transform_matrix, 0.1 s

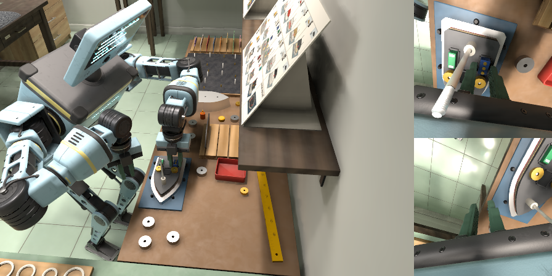R 405 -200 109, -1 0 -100, 61 79 0, 19. L 499 -49 60, -1 0 -100, 95 32 -1, 23. Base. Camera 934 -743 862, -31 70 -65, 92 40 -1
right matrix: -0.793 0.609 -0.009 0.405 0.609 0.794 0.003 -0.200 0.009 -0.003 -1.000 0.109; gripper: 0.019
left matrix: -0.315 0.949 -0.006 0.499 0.949 0.315 -0.004 -0.049 -0.002 -0.007 -1.000 0.060; gripper: 0.023
base: 0.000 0.000 0.000

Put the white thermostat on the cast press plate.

right matrix: -0.793 0.609 -0.009 0.405 0.609 0.793 0.003 -0.200 0.009 -0.003 -1.000 0.109
left matrix: -0.319 0.948 -0.006 0.499 0.948 0.319 -0.004 -0.049 -0.002 -0.006 -1.000 0.083
